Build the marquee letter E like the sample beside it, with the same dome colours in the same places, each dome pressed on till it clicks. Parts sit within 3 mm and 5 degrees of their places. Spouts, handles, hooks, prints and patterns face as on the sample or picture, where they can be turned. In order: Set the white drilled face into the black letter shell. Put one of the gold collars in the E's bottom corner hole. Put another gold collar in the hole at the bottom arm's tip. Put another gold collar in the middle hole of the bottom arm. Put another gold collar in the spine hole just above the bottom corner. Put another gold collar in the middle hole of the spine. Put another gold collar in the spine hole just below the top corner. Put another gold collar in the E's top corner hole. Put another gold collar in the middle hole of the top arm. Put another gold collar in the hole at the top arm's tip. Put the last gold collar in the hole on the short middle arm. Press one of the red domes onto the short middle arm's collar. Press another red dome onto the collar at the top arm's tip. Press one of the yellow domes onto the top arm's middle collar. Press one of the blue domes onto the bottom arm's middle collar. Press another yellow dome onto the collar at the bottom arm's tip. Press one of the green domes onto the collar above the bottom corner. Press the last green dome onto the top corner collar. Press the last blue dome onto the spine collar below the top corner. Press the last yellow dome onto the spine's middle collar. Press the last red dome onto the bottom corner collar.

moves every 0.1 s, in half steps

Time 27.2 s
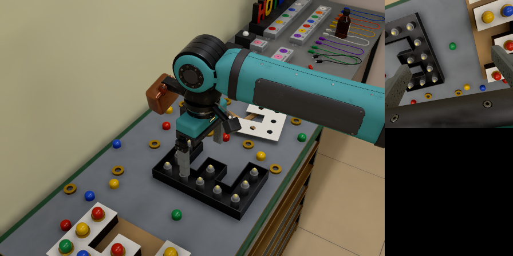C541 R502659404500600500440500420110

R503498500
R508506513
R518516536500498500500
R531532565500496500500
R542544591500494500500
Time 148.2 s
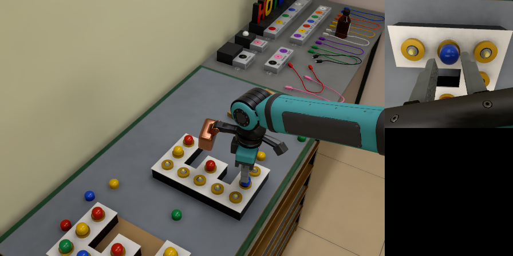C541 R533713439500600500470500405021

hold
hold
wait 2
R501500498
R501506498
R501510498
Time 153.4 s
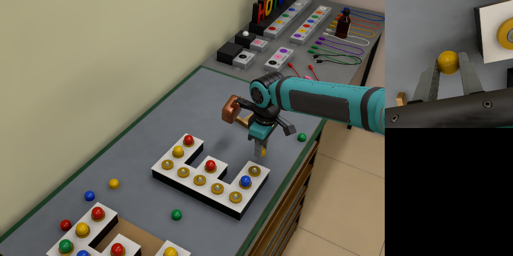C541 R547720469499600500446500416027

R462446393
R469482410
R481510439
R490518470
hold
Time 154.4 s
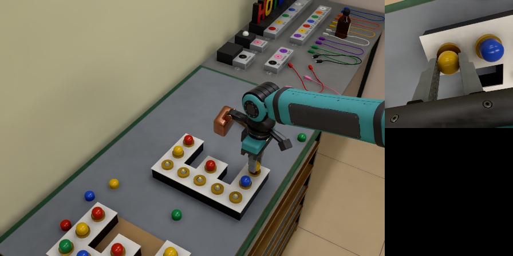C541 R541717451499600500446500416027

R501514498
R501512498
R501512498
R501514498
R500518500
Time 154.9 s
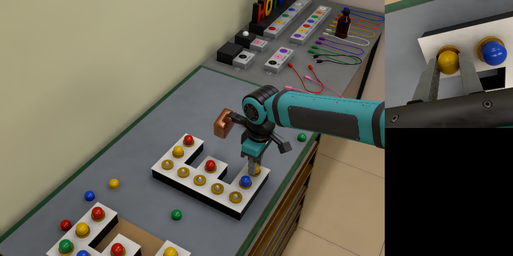C541 R541719451499600500446500416027

R500520500
hold
hold
R501508498
R501500498
R501498498
R501498498500500500510
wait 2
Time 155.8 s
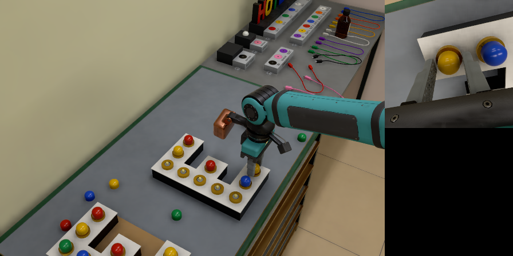C541 R541720451500600500446500416037

R501496498
R501492498
R501468498
R503442502
R515418513
R533416529
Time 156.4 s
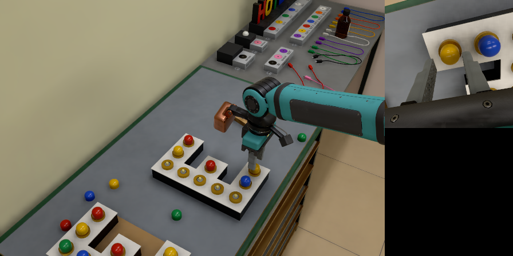C541 R541712452499600500446500416037

R556452552
R574496572
R584530584
R588540587501500498504
R587540584
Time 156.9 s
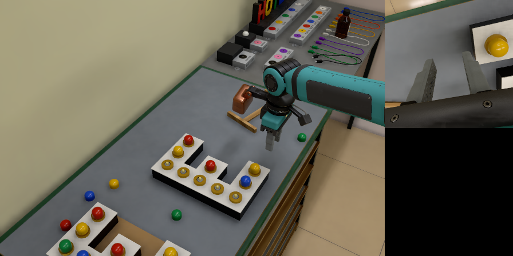C541 R556710467499600500446499416041

R587542584
R587544584
R587542584
R586542583
R581538579
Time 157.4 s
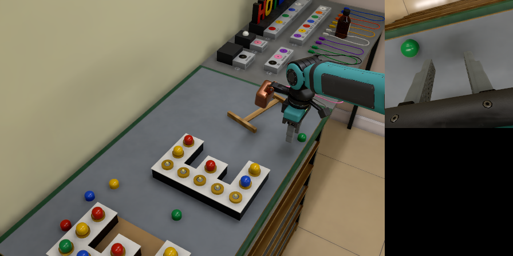C541 R576720487499600500446500416041

R567532564
R548522546
R527512525
hold
hold
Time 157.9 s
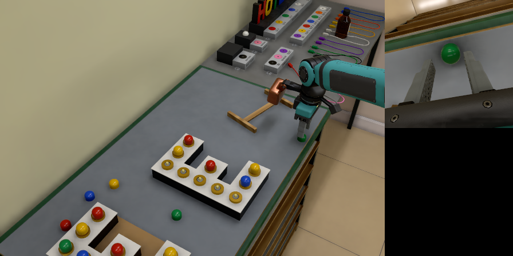C541 R586725497500600500446500416041

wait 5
R500496497
hold
hold
R499506494
R498516493
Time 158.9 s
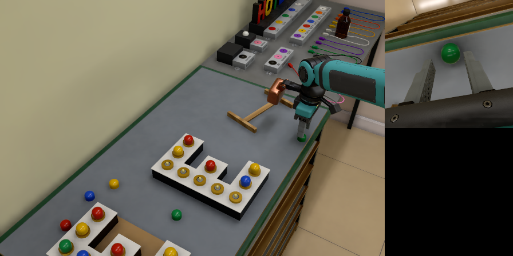C541 R586725497500600500446500416041

R498524493
R499528494
R501524496
R501518498
hold
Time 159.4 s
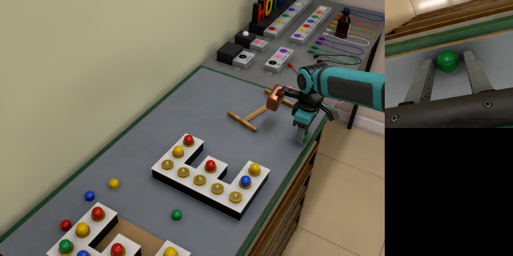C541 R585731496500600500446500416041

hold
hold
R500496497500500500473
hold
hold
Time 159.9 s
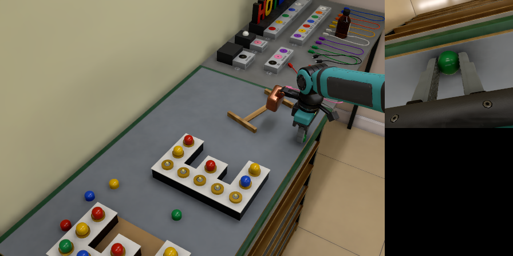C541 R585731496500600500446500416027

hold
R494486491
R480468480500502500500
R457452461500504500500
R434446441500506500500
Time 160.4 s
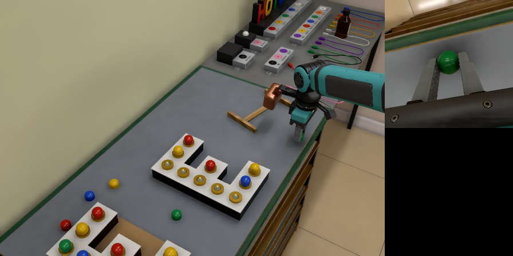C541 R581726492500600500444500417027

R416448428500508500500
R408454420500510500500
R406460418499510502500
R404464417499510502500
R404466417499510502500
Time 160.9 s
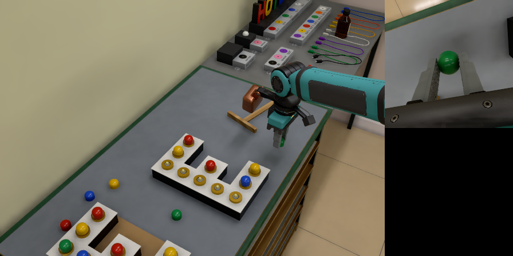C541 R560717475500600500439500421027

R403466416500510500500
R403466416500510500500
R403468416499510502500
R404468417499510502500
R404468417499510502500
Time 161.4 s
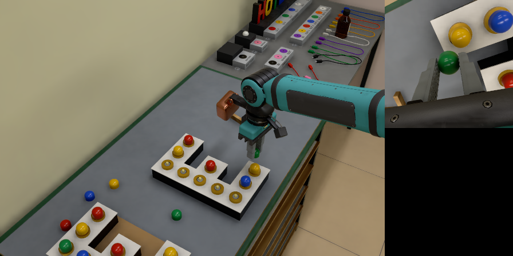C541 R539710457500600500433500426027

R403472416499510502500
R404480414499510502500
R404496417500510500500
R409516421500510500500
R426536438
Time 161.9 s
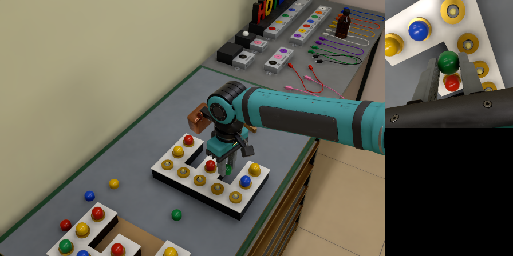C541 R517709438501600500427501432027

R455548460499504502500
R480542480
hold
hold
hold
R502498501
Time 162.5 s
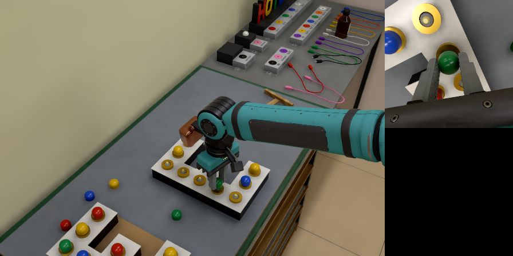C541 R513716434500600500426500432027

hold
R502500501
R503498502
hold
hold
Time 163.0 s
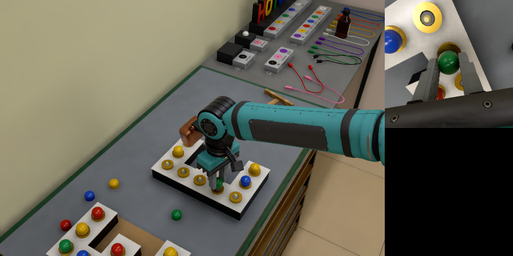C541 R513716435500600500426500432027

R501498498
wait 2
R500504500
R500510500
R500516500
R501514498
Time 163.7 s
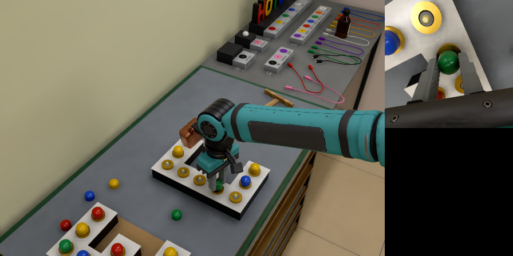C541 R513718435500600499426500432027

R501512498502502501500
R502512501
R502516501
R502522501
hold
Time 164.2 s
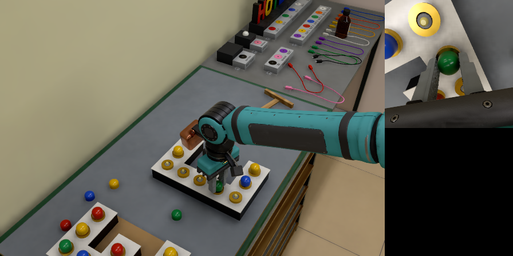C541 R513720435500600500426500433028

R502518501
hold
hold
R502506501
R502500501
hold
R502500501500500500510
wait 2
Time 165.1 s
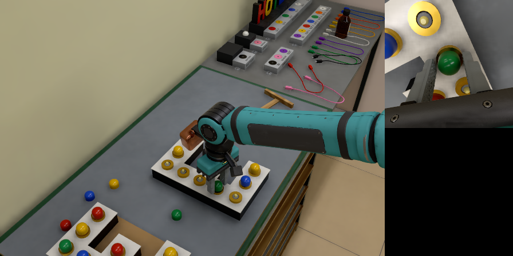C541 R513721435500600500426500433037

hold
R501492498
R501472498
R500446497
R490420493
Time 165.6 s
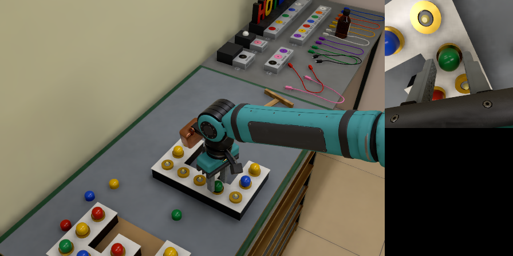C541 R513717435500600500426500433037

R476412485
R450448470
R426498458500498500504
R414546452
R414566454
